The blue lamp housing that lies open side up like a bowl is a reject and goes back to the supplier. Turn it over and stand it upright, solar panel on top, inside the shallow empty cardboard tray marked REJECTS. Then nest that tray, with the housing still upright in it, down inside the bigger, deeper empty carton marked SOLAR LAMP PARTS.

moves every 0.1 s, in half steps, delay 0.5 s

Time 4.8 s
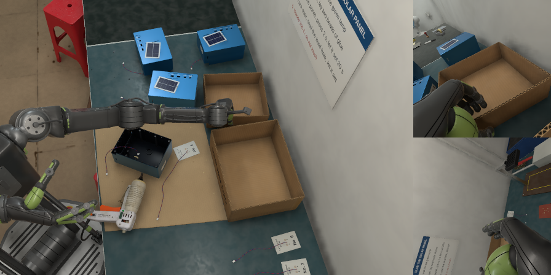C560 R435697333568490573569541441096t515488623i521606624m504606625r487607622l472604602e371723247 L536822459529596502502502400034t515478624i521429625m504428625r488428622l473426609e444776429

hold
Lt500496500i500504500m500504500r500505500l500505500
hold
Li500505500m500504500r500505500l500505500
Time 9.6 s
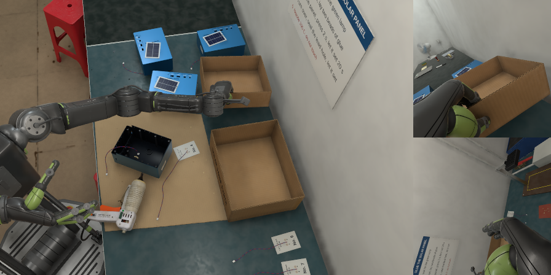C560 R435697333568490573569541441096t515488623i521606624m504606625r487607622l472604602e371723247 L531795463530594518494521402000t516459623i521444625m504447624r488450621l473449609e441770438

L478496507502524500500e455512529
L470500516502530500500e444552521
L466500525502534500500e434576512
L465500531502536498500t499479491i498519492m501505498e431576505
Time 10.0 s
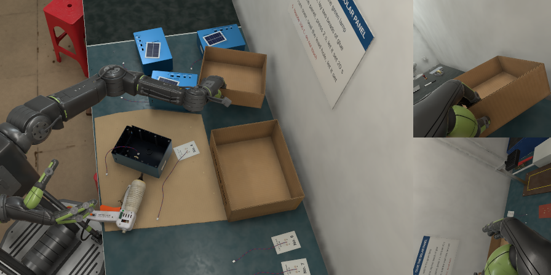C560 R434697333568490573569541441096t515488623i521606624m504606625r487607622l472604602e371723247 L524793465534592519474528408000t516459623i521444625m504447624r488450621l473449609e429764456

R496498499 L466502534502544498500
L472504535500550500500
L480506537500552500500
L490510535500554500500
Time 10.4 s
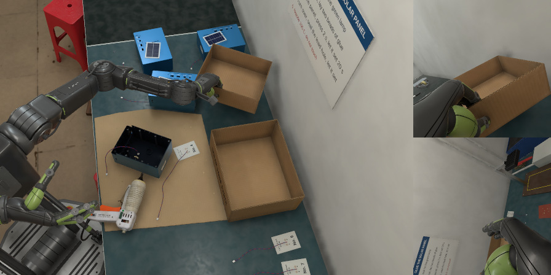C560 R435697333568490573569541441096t515488623i521606624m504606625r487607622l472604602e371723247 L519793467536592512454529416000t516459623i521444625m504447624r488450621l473449609e419766462

L497516532500554500500
L506522528500550500500
L514534519498546502500
L516546512497538503500
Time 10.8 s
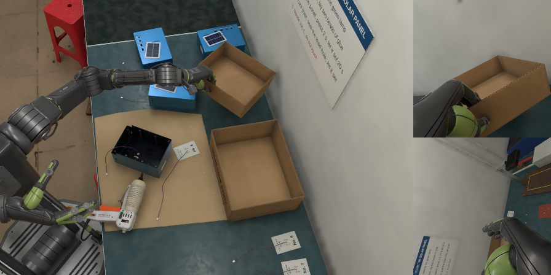C560 R434696333568490573569541441096t515488623i521606624m504606625r487607622l472604602e371723247 L513794474538592499429529436000t516459623i521445626m505447625r488450621l473449609e404778464

L512550503499524506500
L507552497499510506500
L501550496496504507500
L497548495496502509500
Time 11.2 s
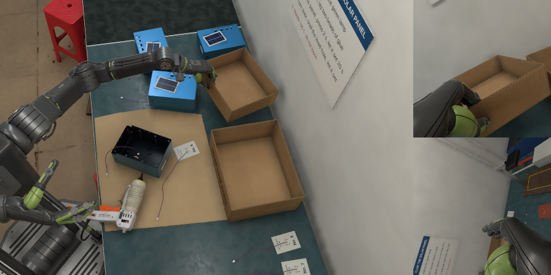C560 R434696333568490573569541441096t515488623i521606624m504606625r487607622l472604602e371723247 L513799480534593485410528467000t516460623i521445626m505447625r488450621l473449609e401776466

L495542495498500510500t498479491i499519491r500502499e518498494
L495538497498498510500
L494536499495500511500
L495534497495500511500
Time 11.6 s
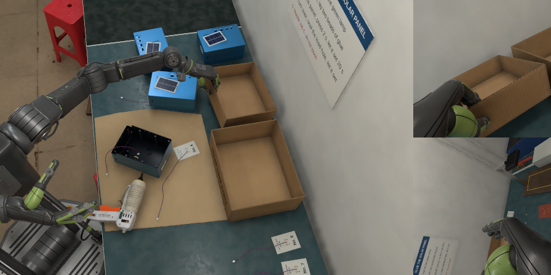C560 R435697333568490573569541441096t515488623i521606624m504606625r487607622l472604602e371723247 L516811481527594478405523480000t516460623i521445626m505447625r488450621l473449609e408775465

L495528497498500510500
L494522499498500508500
L496510499t502478490i503518491m500504498
hold
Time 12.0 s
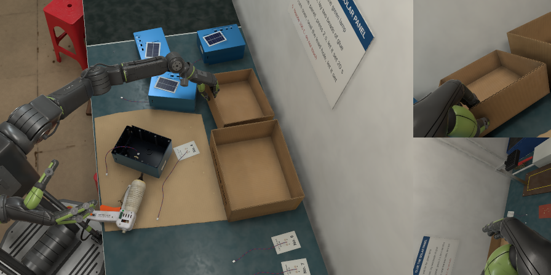C560 R434696333568490573569541441096t515488623i521606624m504606625r487607622l472604602e371723247 L515821481519595475403514480000t513460623i516446625m505447625r487450622l473449609e411775463

hold
Li500516492
Lt500486495i499510496m500502499r500501500
L499498496t500497499i499502499m500501500r500501500
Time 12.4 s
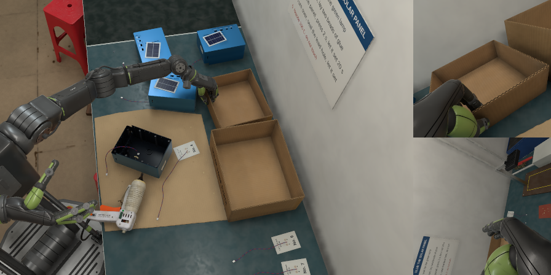C560 R434697333568490573569541441096t515488623i521606624m504606625r487607622l472604602e371723247 L515827481513595473402508480000t513461624i517447624m505448624r487450621l473449609e415775460

Lt500502500i499498500m500498500r500498500l500498500
L500498498t500504500i500496500m500496500r500496500l500496500
L500496498t500507500i500492500m500490501r500491500l500490500
L500494498t500511500i501488500m500488500r500487500l500488500
L498494498500500500500t500508500i501491500m500491500r501491500
L498494500m500495500r500492500l500492500
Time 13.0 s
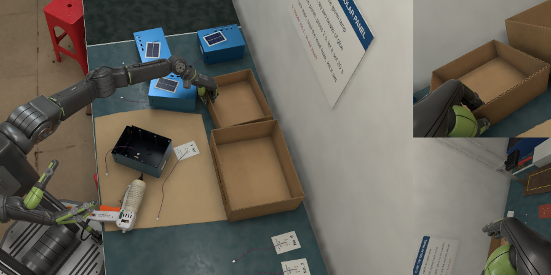C560 R434697333568490573569541441096t515488623i521606624m504606625r487607622l472604602e371723247 L514827481513595473402508480000t515461624i520446625m504447624r487450622l473449609e416775460

Li500499501l500495500
Lr500497500
hold
R498496500 L497494497
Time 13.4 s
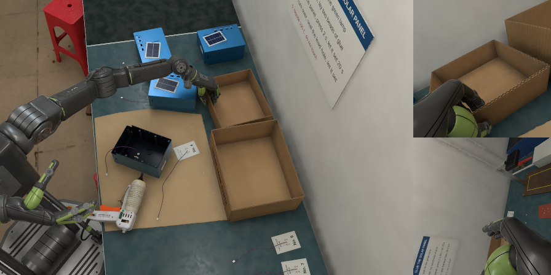C560 R435697333568490573569541441096t515488623i521606624m504606625r487607622l472604602e371723247 L515827481513595473402507480015t514469624i520439625m504439625r487441622l473440609e416774460

R498486500e503488503 L497486497e502486500
R496472499e503472503 L498472500e504470499
R497458497e502458502 L498454500500500500500e504458499
R497448497e501452504 L497444497e502454500
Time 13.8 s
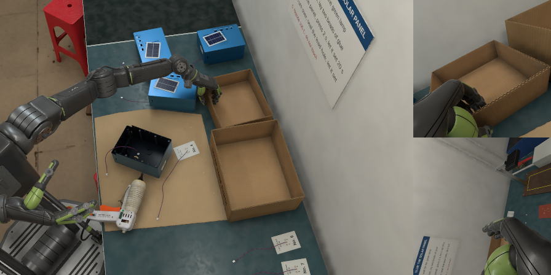C560 R434697333568490573569541441096t515488623i521606624m504606625r487607622l472604602e371723247 L515827481513595473402507480024t515473624i521434625m504434625r487434622l473432609e417774460

R498446498e503450505 L497442497e500454502
R498452500e503454505 L498450498e502456500
R498458500e503460503 L496458499e502460498
R497458497e503460503 L496458499e502460498
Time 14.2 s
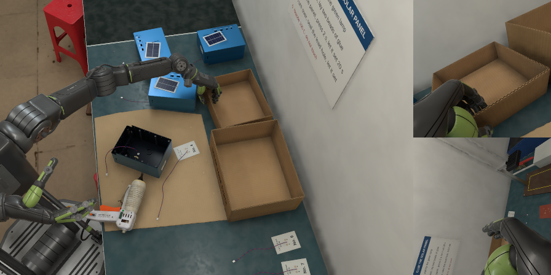C560 R434693333568490573569541441096t515488623i521606624m504606625r487607622l472604602e371720247 L515824481513595473402507480025t515473624i521434626m504434625r488433622l473432609e417771460

R497458497e502458502 L497456497e502460498
R497460497e502458502 L497458497e503460497
R496460499e503458503 L496458499e503460497
R498464500e503462503 L496462499e505462497
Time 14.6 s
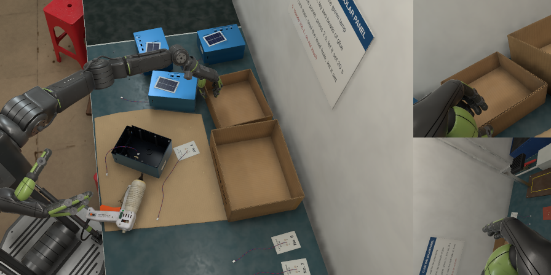C560 R435683333568490573569541441096t515488623i521606624m504606625r487607622l472604602e371710247 L515813481513595473402507480025t515473624i521434626m504434625r488433622l473432609e416761461

R498474500e504470501 L497472497e505470495
hold
hold
hold
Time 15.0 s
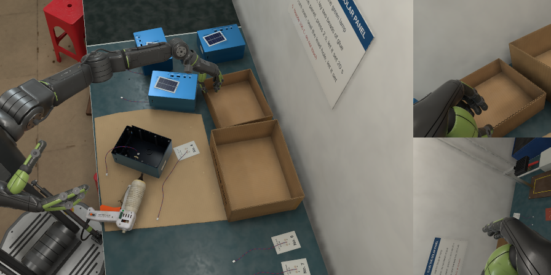C560 R435674333568490573569541441096t515488623i521606624m504606625r487607622l472604602e371701247 L515804481512595473402507480025t515473624i521434626m504434625r488433622l473432609e416753461

hold
hold
Li500499500
Lt500508502i501488500m500495501r500499500
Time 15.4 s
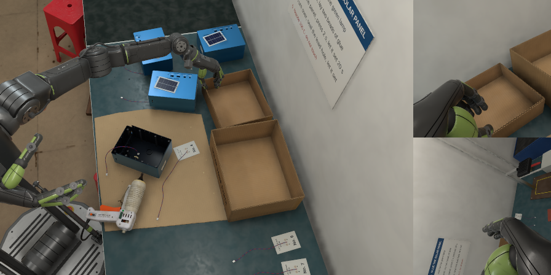C560 R435669333568490573569541441096t515488623i521606624m504606625r487607622l472604602e371695247 L515799481513595473402507480025t515473624i521434626m504434625r488433622l473432609e417746460

Lt498528501i501468497m499481501r499487501l499494500
Lt500550492i500451490m499456495r499465498l497476497
Lt500551483i500450482m500449488r500447488l496459488
Lt502534484m500457484r501452483l497457480
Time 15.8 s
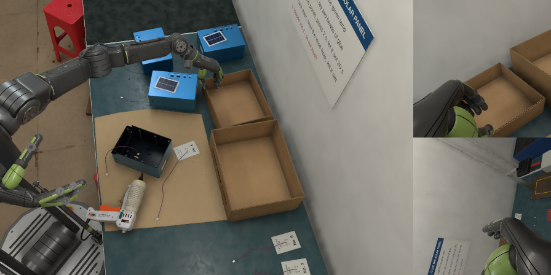C560 R435669333568490573569541441096t515488623i521606624m504606625r487607622l472604602e371695247 L515799481512595473402507480025t515473624i521434626m504434625r488433622l473432609e417747460

Lt500517488i500484489l500470481
Lt501507494i500495496m500489492r500487492l502486488
L496496499t500503496r500495496l501493492
L493496496500498500500t500500499i500501501m500500499r500499500l500497496
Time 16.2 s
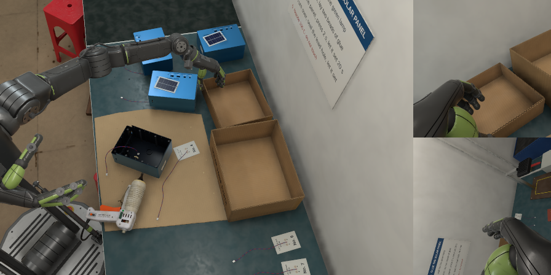C560 R435669333568490573569541441096t515488623i521606624m504606625r487607622l472604602e371695247 L515799481512595473402507480076t513499625i522404623m504414626r487419623l471423609e417747460

L481496486500492500500m500501501
L466498470502486502500t500499501r500501501
R494498499 L448498456502480502500l500500501
L438496446502474502500
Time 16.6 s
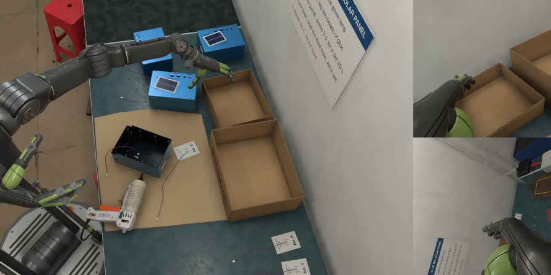C560 R435669333568490573569541441096t515488623i521606624m504606625r487607622l472604602e371695247 L515799481512595473402507480096t515535608i521370607m504371610r488372606l470379589e417747460

L425498432501468504500l500499500
L417498422501462506500
L409502419501460506500
L407504418501458504500
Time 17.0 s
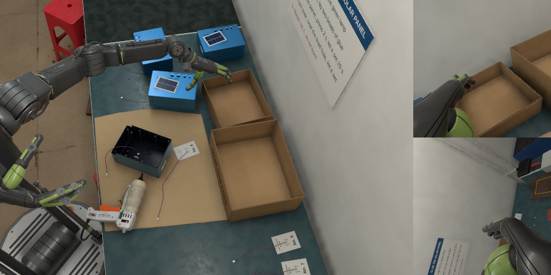C560 R435669333568490573569541441096t515488623i521606624m504606625r487607622l472604602e371695247 L512799478513596474404506474096t515535607i521371608m504371609r487370606l470376585e409747463

L407504420501458504500l500499499
L407506420501458506500
L408508423500460508500
L410510425500462508500e480536471
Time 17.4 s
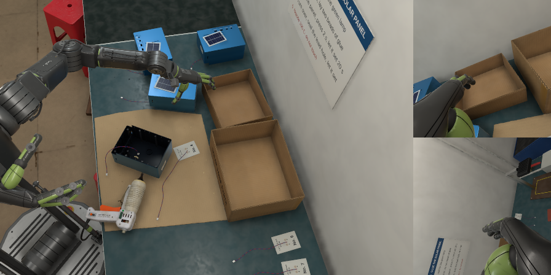C560 R434669333568490573569541441096t515488623i521606624m504606625r487607622l472604602e371695247 L497800464515596479412504453096t515535608i521371608m504371610r487371606l470376585e390750468

L415514428501464506500e486532472
L418516433501468506500e488536469
L423520438501474506500e486536468
L426524443501478506500e484532468
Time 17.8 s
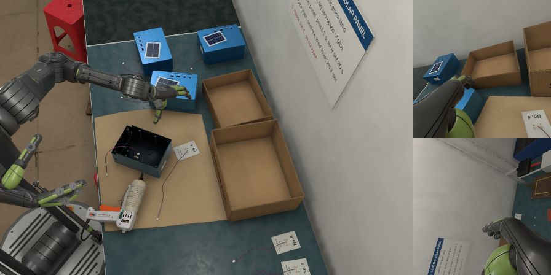C560 R435669333568490573569541441096t515488623i521606624m504606625r487607622l472604602e371695247 L477801448519597485431503428096t515535608i521371608m504371610r487371606l470376585e377761462

L440522454499484506500e486524472
L458516468499488504500
L475508482
L490502492
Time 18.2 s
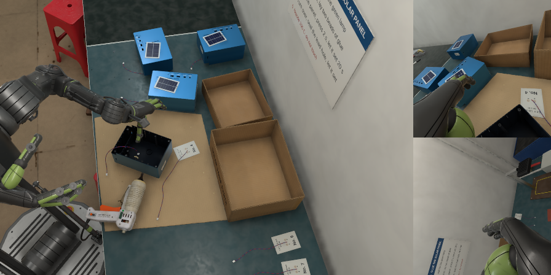C560 R435669333568490573569541441096t515488623i521606624m504606625r487607622l472604602e371695247 L459804434519598491453501412096t515535608i521371608m504371610r487371606l470376585e373769456

L497500497500500502500
hold
hold
L501506496
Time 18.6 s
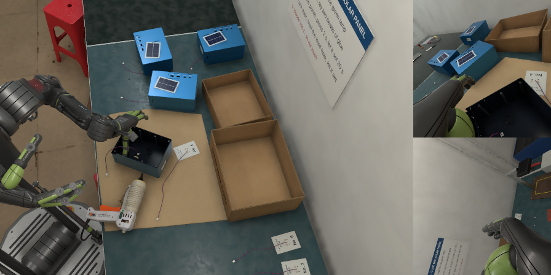C560 R434669333568490573569541441096t515488623i521606624m504606625r487607622l472604602e371695247 L446808425517598494465500406096t515535608i521371608m504371610r487371606l470376585e369774450

L503518495500502500500
L503526495
L503526497500502500500
L503524495
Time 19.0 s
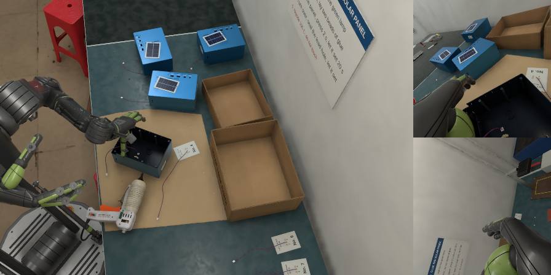C560 R435669333568490573569541441096t515488623i521606624m504606625r487607622l472604602e371695247 L445809424517598494466500406096t515535608i521371608m504371610r487371606l470376585e369775449

L503524495500502500500
L501516496e502498502
hold
hold
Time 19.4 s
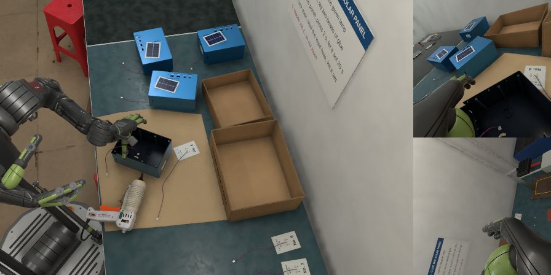C560 R435669333568490573569541441096t515488623i521606624m504606625r487607622l472604602e371695247 L446812423516598494465500406096t515535608i521371608m504371610r487371606l470376585e368775449

L498500498t500499501i500502502m500503502r500502502l501502503
L500500498t500492508i500512510m500512510r500512510l502511511
L500500500t500488509m500512509
Lt500489508i500513510m500512509r500513509l501510509
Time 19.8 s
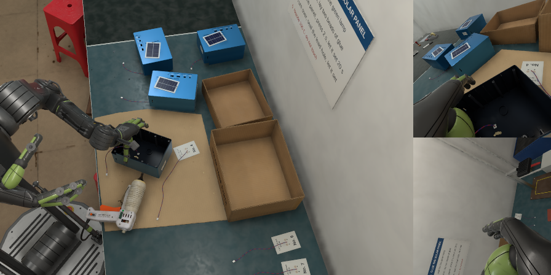C560 R435669333568490573569541441096t515488623i521606624m504606625r487607622l472604602e371695247 L447817423516598494464500407096t515535608i521371608m504371610r487371606l470376585e368776448

Lt500495504i500503501m500501500r500504502
Lt500495502i500507502m500502499
Lt500487505i499511503m500504499r500504501
Lt500479508i499515506m500507502
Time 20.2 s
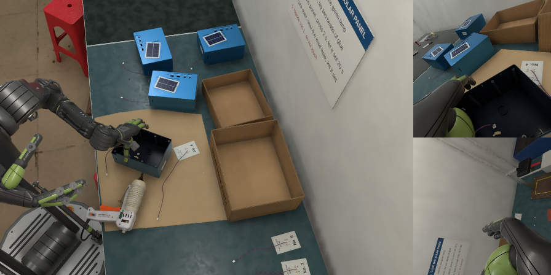C560 R435669333568490573569541441096t515488623i521606624m504606625r487607622l472604602e371695247 L447818422516598494464500407096t515533610i521374611m504374613r487374609l471379589e369776448

Li499513505r500503501
Lt499478508i500518507m500511504l500504503
Lt499477508
hold
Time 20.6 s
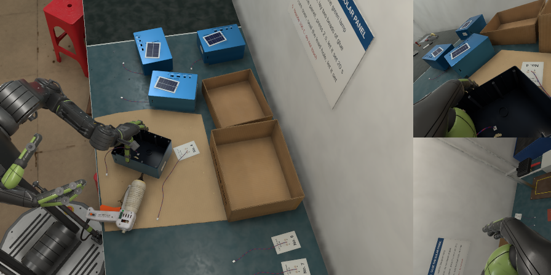C560 R434669333568490573569541441096t515488623i521606624m504606625r487607622l472604602e371695247 L447818423516598494464500407096t516528615i521381616m504381618r487382615l472389597e369776448

Lt498478507
hold
L498498498
L503482497
L507462495
L514444493502500500500t497480506m501511503r501504502l500501500
L519436488504502501500e549504502
L523446480506504501500
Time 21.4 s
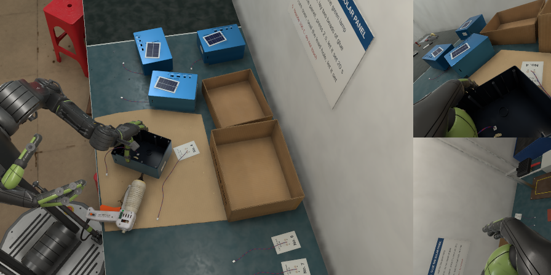C560 R434669333568490573569541441096t515488623i521606624m504606625r487607622l472604602e371695247 L447818423516598494464500407096t516524617i521382617m504382619r487382615l472391599e369776448

L524462476505506503500i499519507m501512503r501506502e541524470
L524468476506506501500e510564408
L522470476508506502500e492584357
L521470470511508505500e509568355
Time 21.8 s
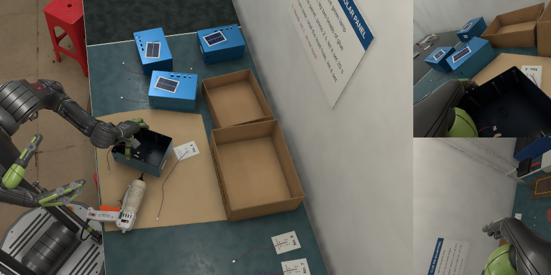C560 R435669333568490573569541441096t515488623i521606624m504606625r487607622l472604602e371695247 L448813422516599494464500407096t516524617i521382617m503382619r487382615l472392600e372777448

L538458449520516511500e547546351
L555448426532526515500t497481506r500505502e578526351
L561450409541532517500e581506381
L555458406545536518500e573492420
